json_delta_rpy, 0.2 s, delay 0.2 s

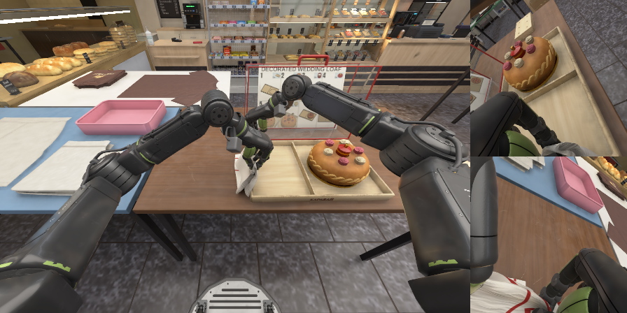R 581 -69 117, 0 1 -100, 42 91 1, 0, tips 18 31 124, 22 46 124, 7 45 124, -13 47 122, -28 49 109. L 433 -68 120, 0 -1 -100, -20 98 -1, 0, tips 15 -31 123, 21 -46 124, 8 -47 125, -12 -47 122, -28 -49 109. Base. Camera 105 -1 481, 71 0 -70, 0 -100 0

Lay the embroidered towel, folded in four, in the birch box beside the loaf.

{"right": {"position": {"x": 0.5, "y": -22.2, "z": -21.1}}, "left": {"position": {"x": 0.2, "y": -21.9, "z": -20.3}}}
